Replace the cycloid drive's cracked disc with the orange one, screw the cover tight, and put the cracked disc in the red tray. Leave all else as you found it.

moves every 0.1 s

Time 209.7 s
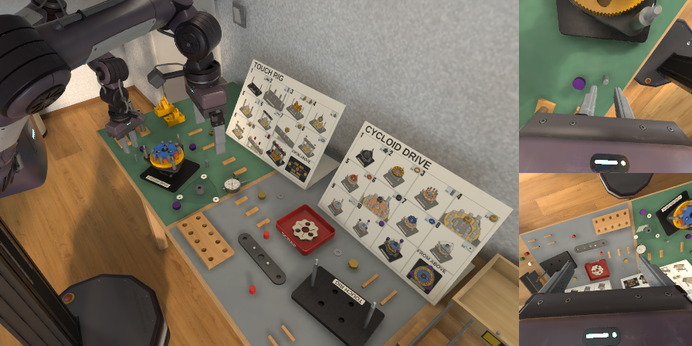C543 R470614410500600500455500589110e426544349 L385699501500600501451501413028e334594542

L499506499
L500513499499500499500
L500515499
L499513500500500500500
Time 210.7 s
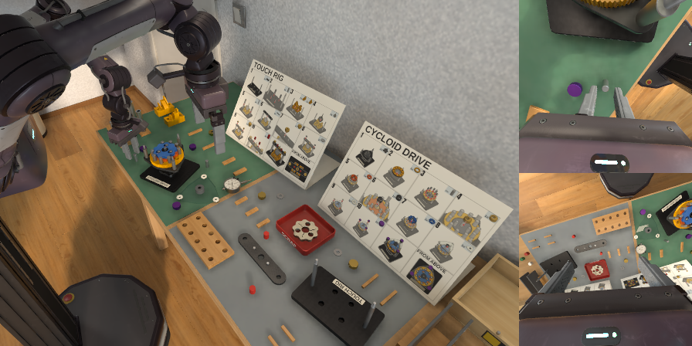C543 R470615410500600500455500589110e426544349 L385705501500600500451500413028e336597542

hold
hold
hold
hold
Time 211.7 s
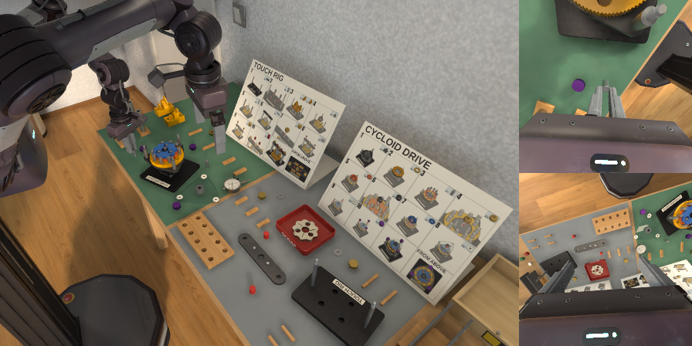C543 R470615410500600500455500589110e426544349 L385698501500600500451500413010e334595542

L499455499
L503452497e496481499
L509453495e505477498
L520458491e519471495
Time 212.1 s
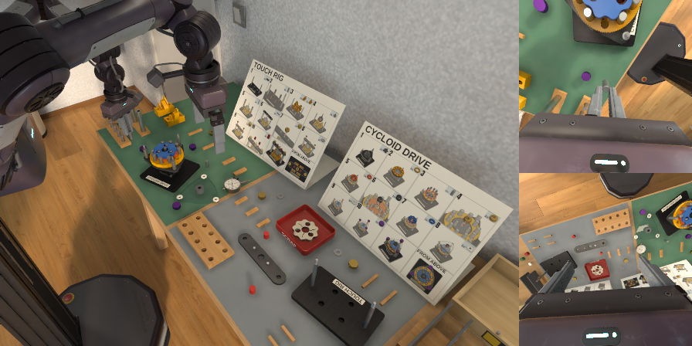C543 R470614410500600500455500589110e426543349 L388677500500600500451500413010e331587542

L529465487500500500500e531467490
L537476483e541469485
L539487482
L533499484
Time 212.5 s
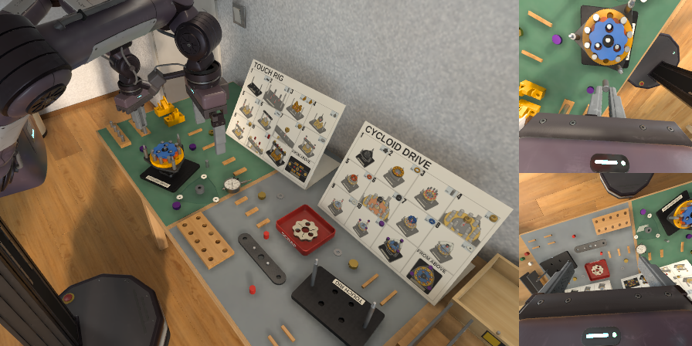C543 R471615410500600500455500589110e426543349 L404669493500600500451500413010e347575536

L524509489
L512515494
L502515498
L498509500
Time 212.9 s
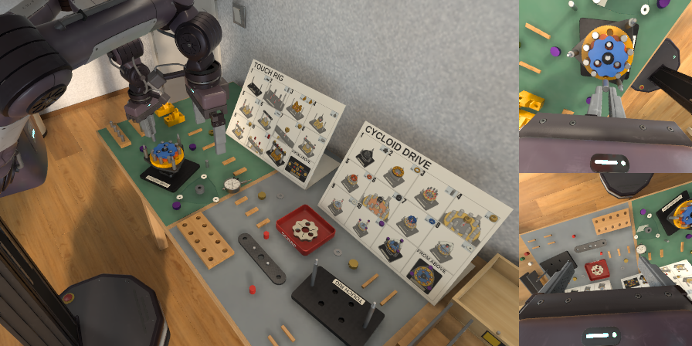C543 R471615410500600500455500589110e426543349 L409675491500600500451500413010e355577534

hold
hold
hold
L500507499
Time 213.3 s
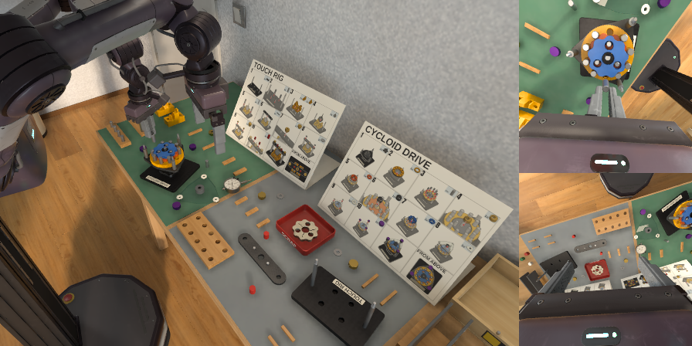C543 R470615410500600500455500589110e426543349 L409675491500600500451500413010e355578534

L499514499501500501500
L499517500
L499517500
L499517499
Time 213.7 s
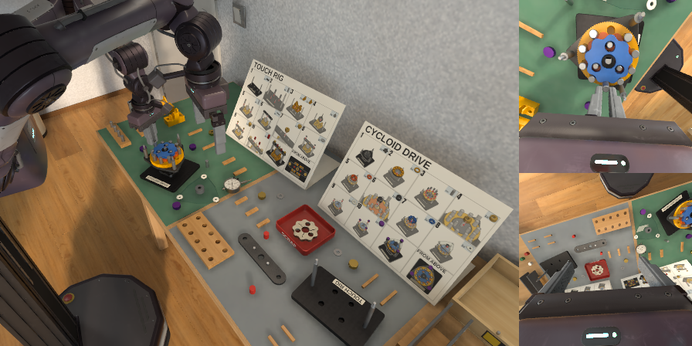C543 R471615410500600500455500589110e426543349 L409683491499600501451500413010e358581533

L499515499
L498509500
hold
hold
L499500500500500500514
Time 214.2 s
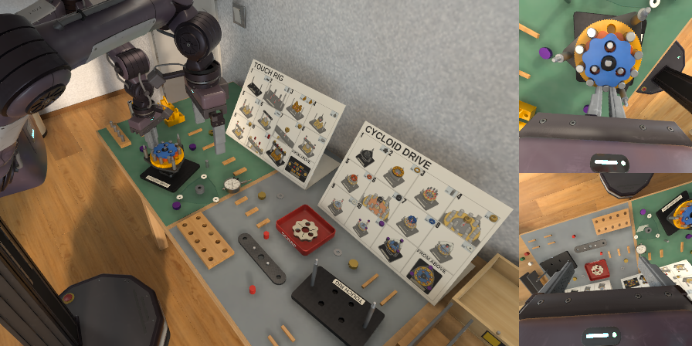C543 R470615410500600500455500589110e426543349 L409686491500600500451500413010e359583533

L499500500500500500508
hold
hold
hold
hold
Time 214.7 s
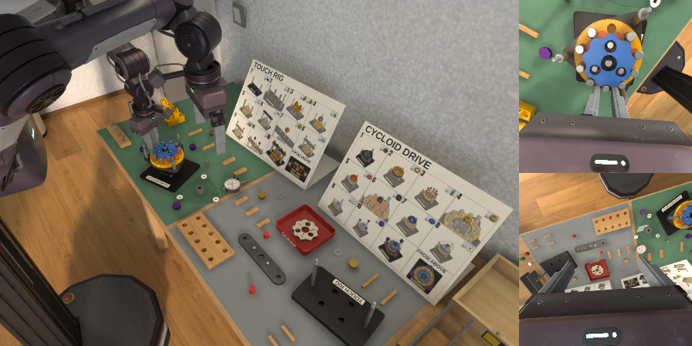C543 R471615410500600500455500589110e426543349 L409687491500600500451500413018e359583533

hold
hold
L499487499e499492499
L501474499500500500510e497485498
L514470500500499500500e504485494
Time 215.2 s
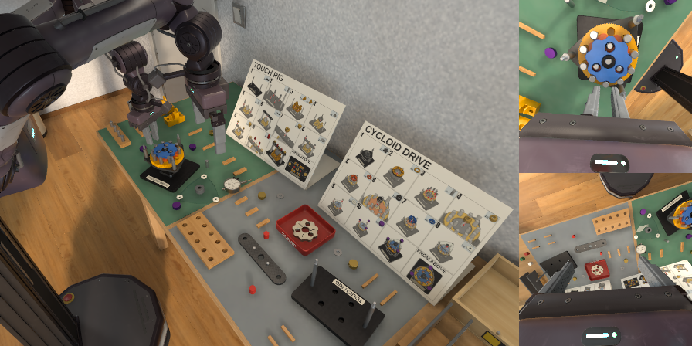C543 R470615410500600500455500589110e426543349 L410680491500600500451500413018e358580533

L528473500500497500500e514488489
L541484500500495500500e526493483
L548495500500494500500
L551501500500493500500
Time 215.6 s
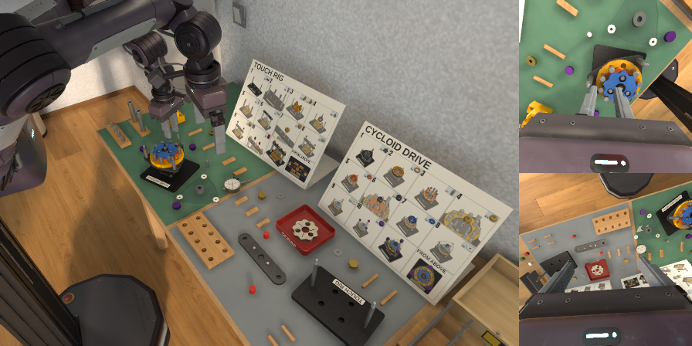C543 R471615410500600500455500589110e426543349 L429674491499600500458500409028e368577526

L550505501500493500500
L546514500500494499500
L541524500501495499500
L530536501501497499500
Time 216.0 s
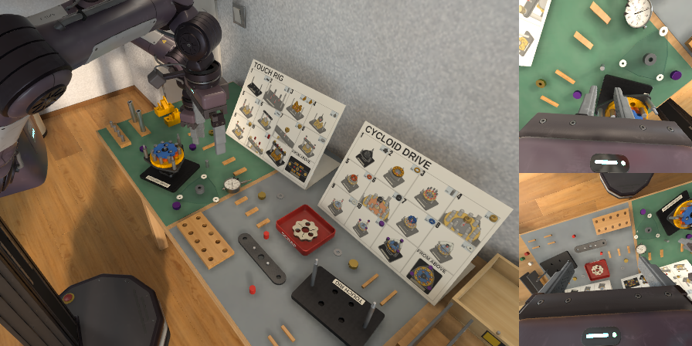C543 R471615409500600500455500589110e426543348 L449682491499600500467500406028e383583514

L519543501
L509540502
L502531502
L498517501
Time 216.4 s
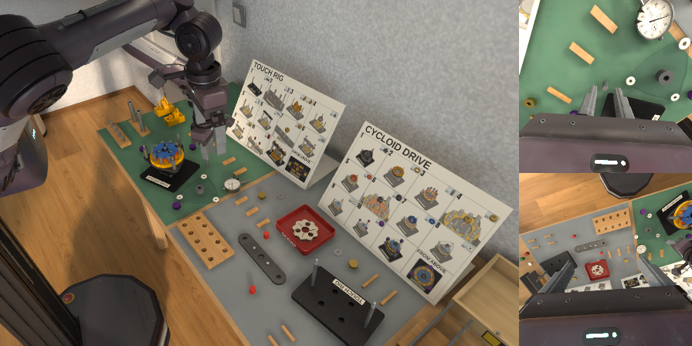C543 R471615409500600500455500589110e426543348 L453697491499600501467500406028e389594508

L497505500
hold
hold
hold
hold
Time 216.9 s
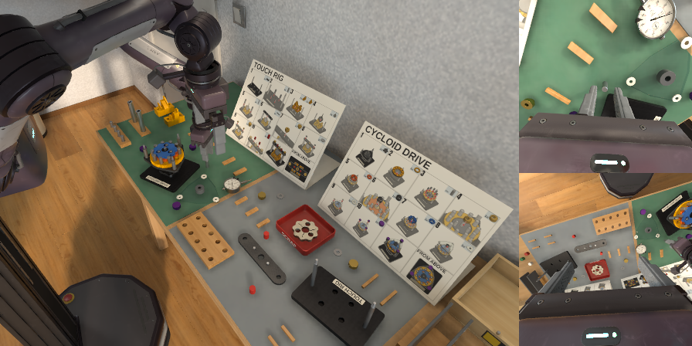C543 R471615409500600500455500589110e426543348 L453699491500600501467501406028e388594508

hold
L498499501
hold
L498499501
hold
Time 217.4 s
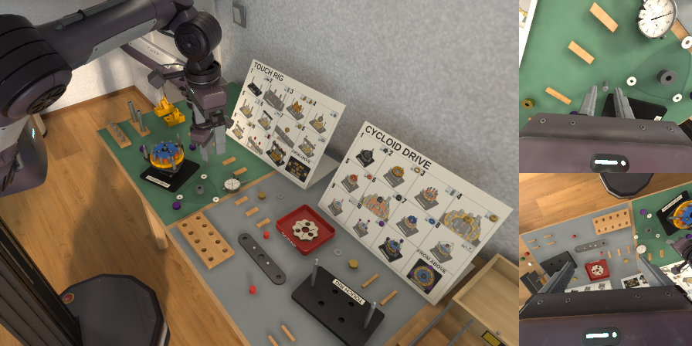C543 R471615409500600500455500589110e426543348 L453698492500600501467501406028e388594508

hold
L499506500
L499513500
L498516500499500500500
